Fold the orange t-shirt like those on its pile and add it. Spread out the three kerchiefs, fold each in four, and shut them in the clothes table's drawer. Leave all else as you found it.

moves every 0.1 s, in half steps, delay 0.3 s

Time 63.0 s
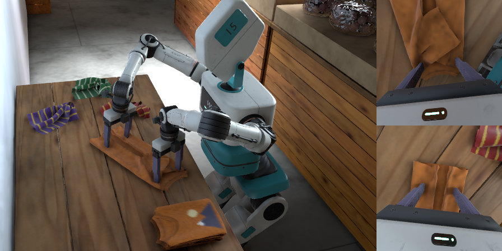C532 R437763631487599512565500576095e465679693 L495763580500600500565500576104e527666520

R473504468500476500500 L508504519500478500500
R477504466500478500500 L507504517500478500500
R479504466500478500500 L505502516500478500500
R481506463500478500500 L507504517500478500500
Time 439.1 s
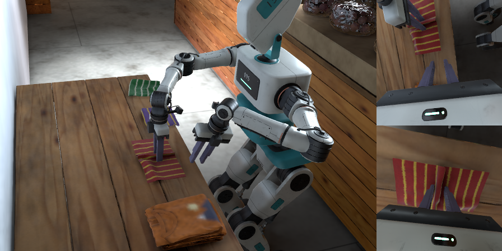C532 R484764608499600500531500405032e506692680 L520736569469593519592525531030e608684524

hold
R500510500500500500493
R500512500
hold
hold
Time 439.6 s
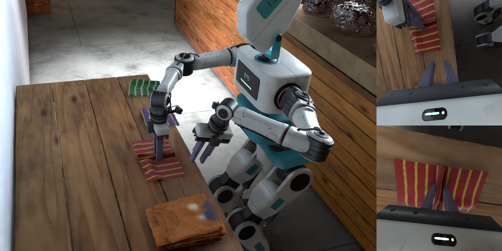C532 R484764608500600500531500405020e506692679 L520736569469593519592525531030e608684524

R500512502500500500493
hold
hold
hold
R500512502502500498494
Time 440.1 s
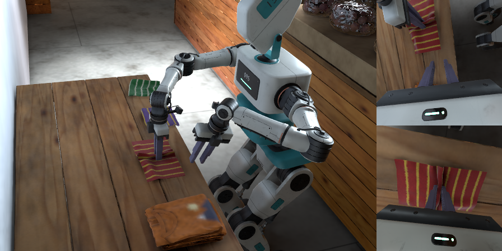C532 R484764607500600499531500405014e506692680 L520736569469593519592525531030e608684524

hold
R500510502500500500500
hold
R500512502500500500494
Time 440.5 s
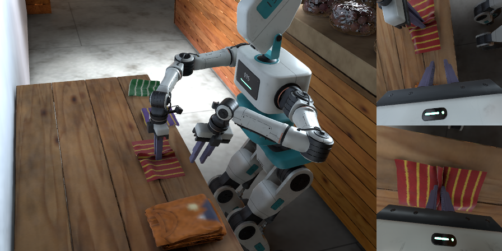C532 R484764607500600500531500405012e506692679 L520736569469593519592525531030e608684524

R500510502
R500510502502500500495
R500510502502500500495
R500512502502498500495
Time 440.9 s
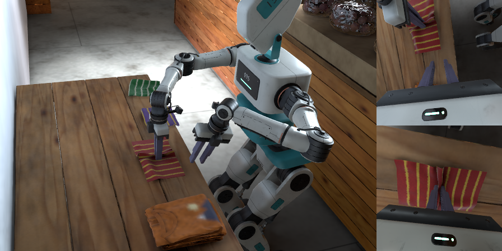C532 R484764607500600499531499405010e505692680 L520736568469593519592525531030e608684524

hold
R500512502500500500500
R502512502
R502510502
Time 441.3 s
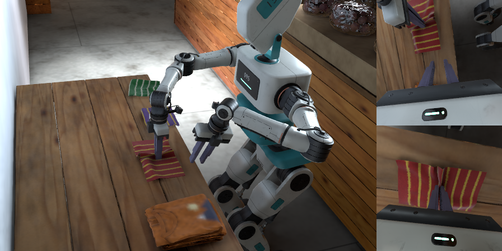C532 R484763608500600500532500405003e506691679 L520736569469593518592525530030e608684524

hold
R502510502502500500490
hold
hold
hold
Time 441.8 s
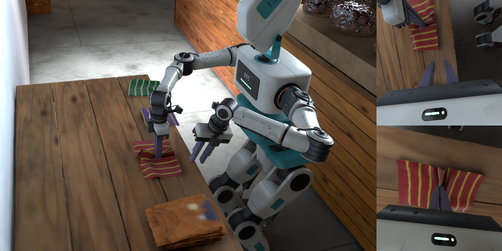C532 R484763608500600499531499405003e505691680 L520736569469593519592525531030e608684524

hold
hold
R502496500
R502482500
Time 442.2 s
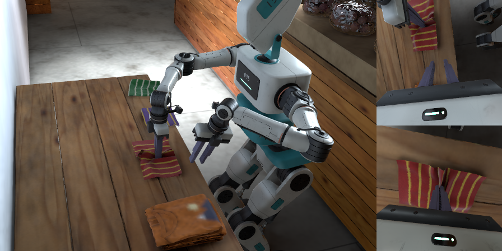C532 R484763608500600500531500405002e506691680 L520736568469593519592525531030e608684524

R500474500
R500472500
R500474500500500498500
R500478500
R500486500
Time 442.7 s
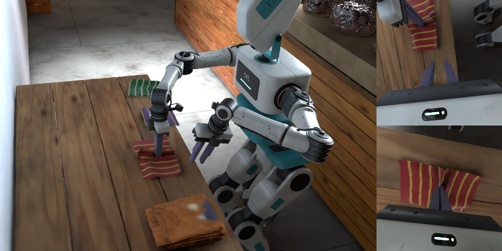C532 R484759608500600500531500405002e506689680 L520736568469593519592525531030e608684524

hold
hold
hold
R500510500
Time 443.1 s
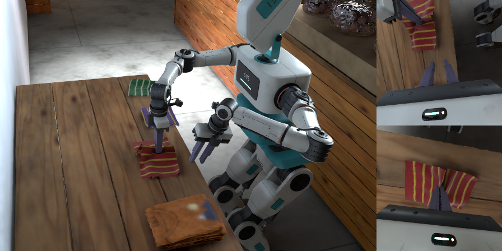C532 R484755608501600500531500405002e506687679 L520736568469593519592525531030e608684524

R500520500
R500524500
R500522500
R500520500500500502500
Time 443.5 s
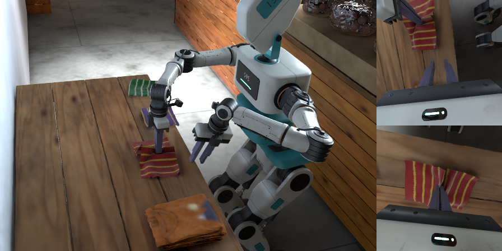C532 R484757608501600500531500405002e506688679 L520736568469593519592525531030e608684524

R500520500
R500514500
hold
hold
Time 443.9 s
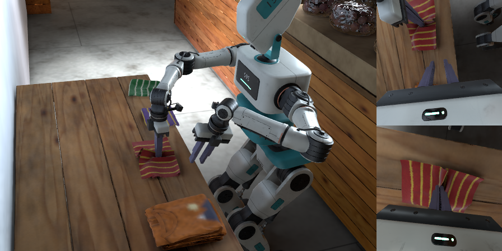C532 R484761608500600500531500405002e506690679 L520736568469593519592525531030e608684524

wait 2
R500502500
R502504500
R502506502
R500506502
R500508500
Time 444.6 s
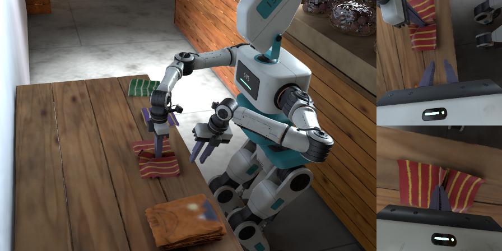C532 R484763608500600500531500405002e506691679 L520736568469593519592525531030e608684524

R500508500500500498510
R500506502502500500509
hold
hold
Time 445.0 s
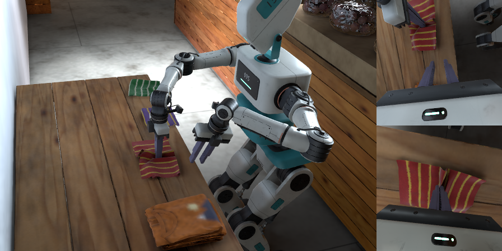C532 R484763608500600500531500405002e506691680 L520736569469593519592525531030e608684524

R500500500500500500511
hold
R500502498
hold
R500504500
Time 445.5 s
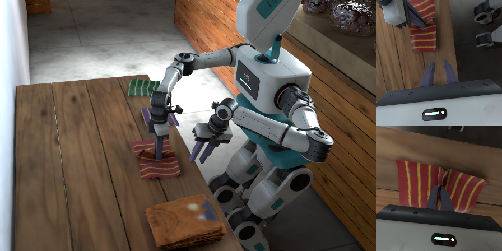C532 R484764608500600500531500405011e506691679 L520737568469593519592525531030e608684524

hold
R500504500500500500512
hold
R500504500500500500511
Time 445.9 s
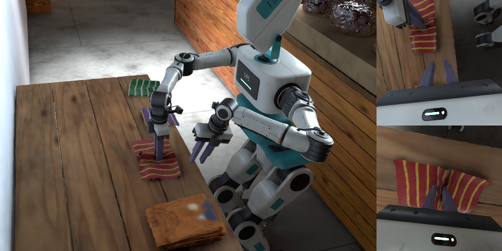C532 R484764608500600500531500405022e506691679 L520736568469593519592525531030e608684524

R502504504
R506504506500500500512
R513504509
R519504513500500500511
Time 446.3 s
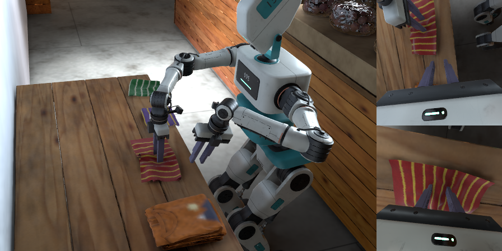C532 R484764608500600500531500405045e505691680 L520736568469593519592525531030e608684524

R524504518
R530504522
R532504524502500498500
R534504525
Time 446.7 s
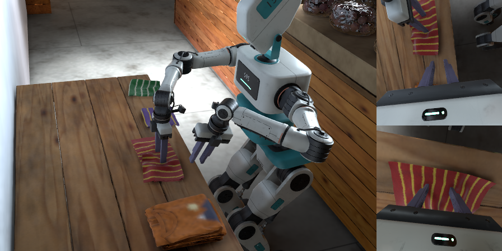C532 R488764610499600500531500405067e503691684 L520737568469593519592525531030e608684524

R536506525
R536506525
R534506525
R534506523
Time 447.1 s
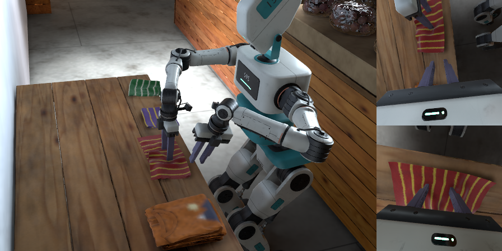C532 R494764615499600500531500405067e501690690 L520736568469593519592525531030e608684524

R530506522
R526506520
R519506515
R513506511
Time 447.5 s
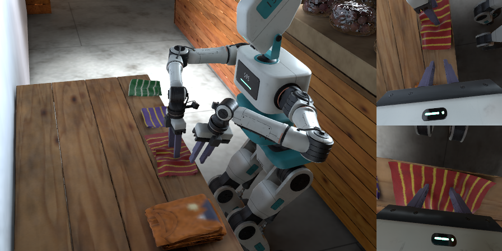C532 R501764620499600500531500405067e500689695 L520736568469593519592525531030e608684524

hold
R504504504
hold
hold
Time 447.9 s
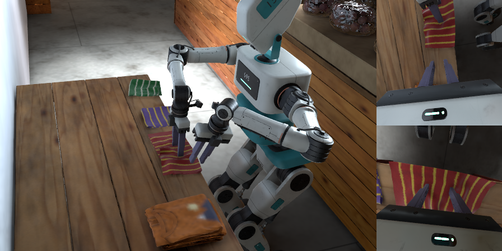C532 R504764622499600500531500405067e499689697 L520737568469593519592525531030e608684524

R502482502
R502462502
R500454500
R498460502500498500497
R498466502498488500500
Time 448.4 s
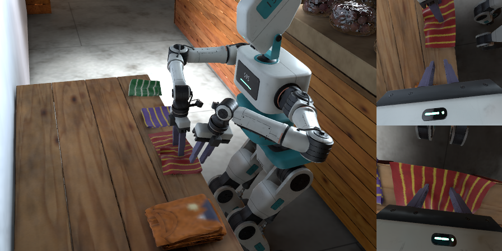C532 R504761622500600500531500405068e499687697 L520737568469593519592524531030e608684524

R500470502496478502500
R498472504496474504500
R499474508496472506500
R497474514496470504496
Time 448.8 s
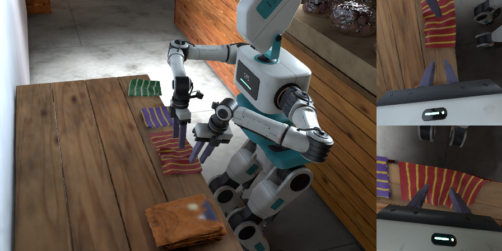C532 R504753623500600499537499407068e499683699 L520736568469593519592525531030e608684524

R497474516496470504493
R497476518496470504500
R498480522494470504500
R498480526494470504500
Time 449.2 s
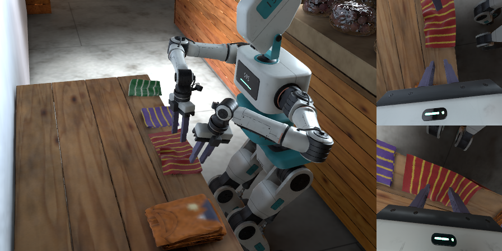C532 R503747625496600496556498417057e499681703 L520736568469593519592525530030e608684524

R498482528496472504495
R498484530496472504500
R497486532496470504497
R497490534496470504500
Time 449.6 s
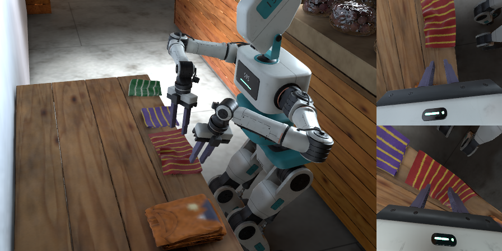C532 R503742630494599490574498433052e498679712 L520736569469593519592525531030e608684524

R499494534496472504500
R500496522498484504500
R498498506
hold
